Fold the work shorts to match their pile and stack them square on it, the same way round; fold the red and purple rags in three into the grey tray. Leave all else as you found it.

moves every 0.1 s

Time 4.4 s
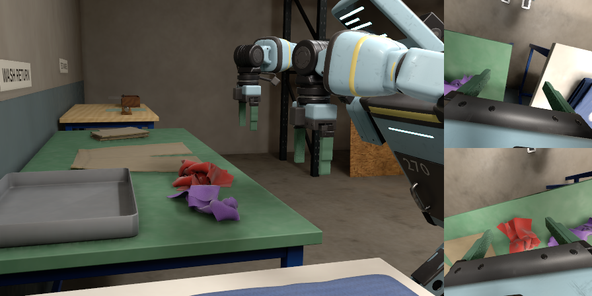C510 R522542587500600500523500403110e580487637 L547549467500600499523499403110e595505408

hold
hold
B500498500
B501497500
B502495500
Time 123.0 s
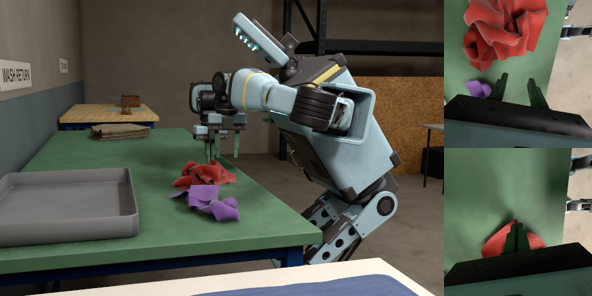C510 R491578626500600500595500531002e479522702 L505563570500600499600500506042e557521515

R498500509500506500500 L498504508
L500502503
R500500500
L500500500
L500500501
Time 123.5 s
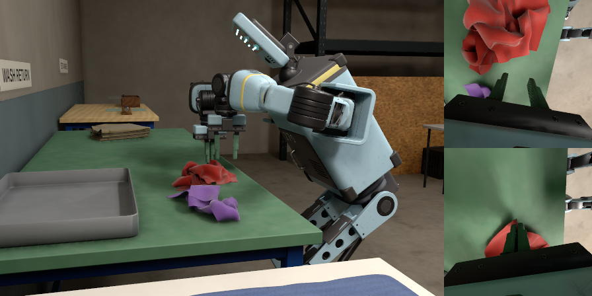C510 R491578628500600500597500526002e479522705 L505565573500600499600500506042e555521516

R500500500496500499500 L505501508
R500500500492500497500 L511502516
R500500501489500497500 L514504521
R499500500489500497500 L515506523501500500500
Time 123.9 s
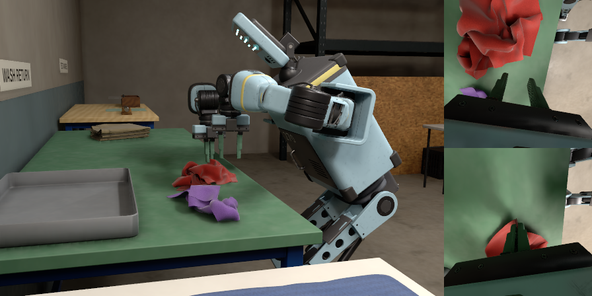C510 R491578628503600492597499526002e478524710 L508565577500600499600500505042e553521517

R500500500489500497500 L515508523
R500500500490500497500 L514510521
R500500500490500497500 L511511517
R500500500491500498500 L507511513
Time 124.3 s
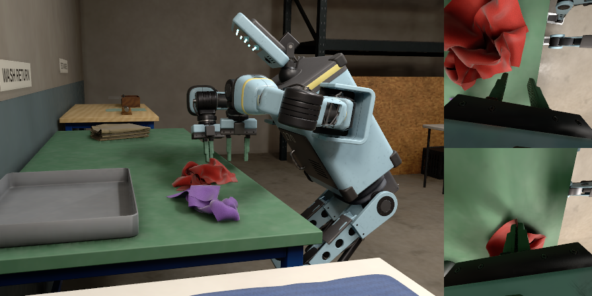C510 R491578629507596475597499526002e478529719 L514570587500600500600500506042e549522519

R500500500495500499500 L504515509e495504502
R500500500 L503519506e497505501
L502519504
L501517503
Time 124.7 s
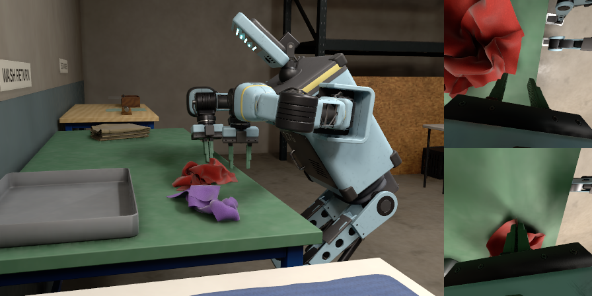C510 R490578629508595471596500526002e479531721 L516577590500600500600500506042e547524520

L500510502
hold
hold
hold
L500504501
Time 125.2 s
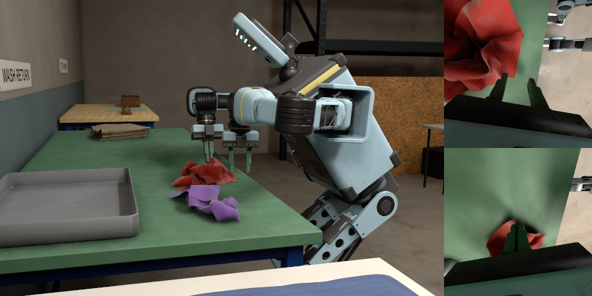C510 R490578629508595471596500526002e479530721 L516579591500600500600500505042e547526520

L500508502
L500510503
L500509503500500501500
L499507502
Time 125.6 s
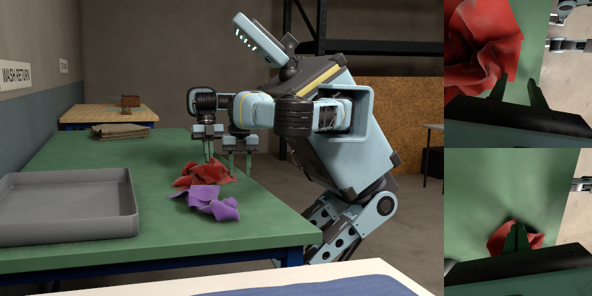C510 R490578629508595471596500526002e479530721 L516583592500600500600500505042e546528521

L499504501
L496502500
L493502499
L492501499
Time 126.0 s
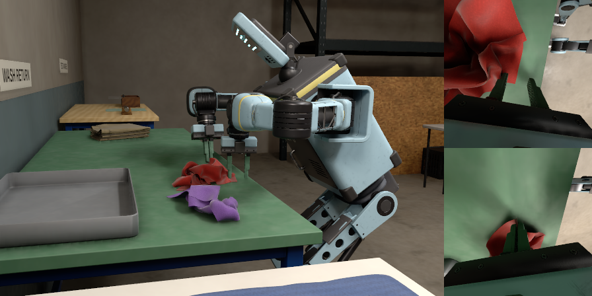C510 R490578629508595471596500526002e479530721 L515584592499600500600501505042e545529521

L492500499
L493499499
L494500500
hold
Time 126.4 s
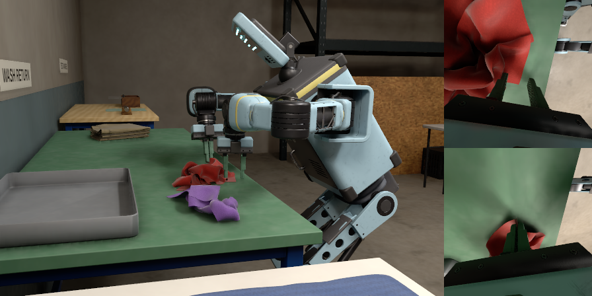C510 R490578629508595471596500526002e479530721 L511584592500600500600500505042e544529522

hold
hold
hold
L500501500
L500503500
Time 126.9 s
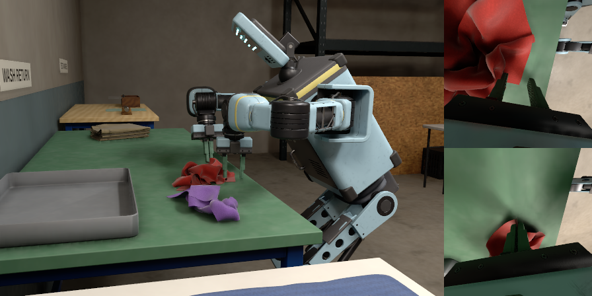C510 R490578629508595471596500526002e479530721 L511585592499600500600501505042e544529522

L500503500
L500503500
L500503500
L500503500
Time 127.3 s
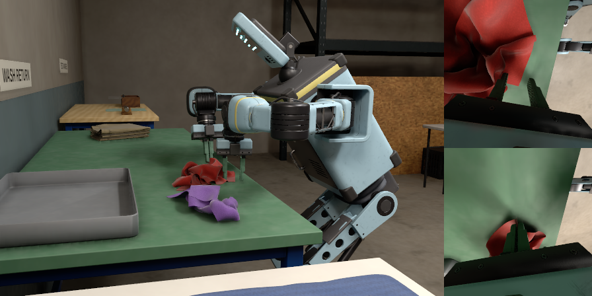C510 R490578629508595471596500526002e479530721 L511586592499600500600501505042e544530522

L500503500
L499503500500499500494
L498503500
L497503500500500499489
L497503500
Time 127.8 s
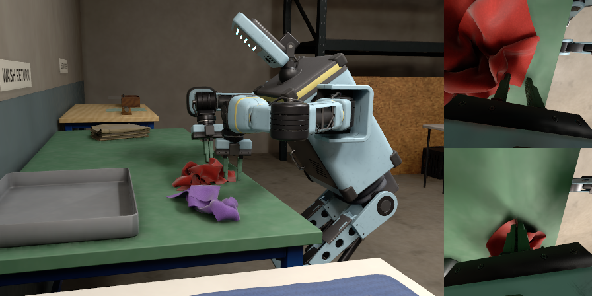C510 R490578629508595471596500526002e479530721 L510586592499600500600501506030e543530522

L498503500500500499494
L497503499
L498503499501500499494
L497503500
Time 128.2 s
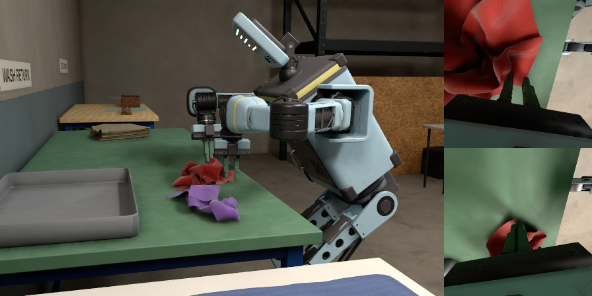C510 R491578629508595471596500526002e479531721 L509586592499600500600501506018e543530522

L497502500500500499494
L497503500
L497503500500501499496
L497503500
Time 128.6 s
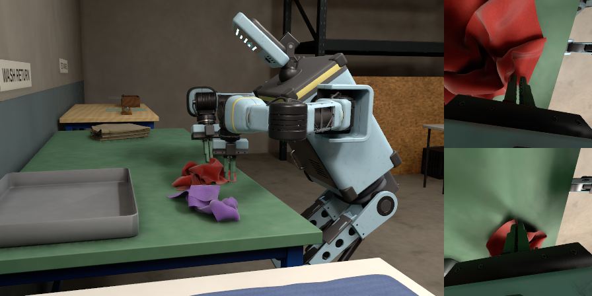C510 R491578629508595471596500526002e479530721 L508586592499600500600501506007e542530523

L498503500500500500494
L497503500
L498503500
hold
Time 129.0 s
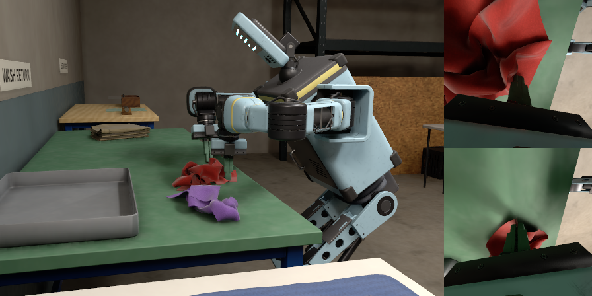C510 R491577629508595471596500526002e479530721 L507586592499600500600501506000e542530523

hold
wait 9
L500499500501500499500
L501496500
L502496501
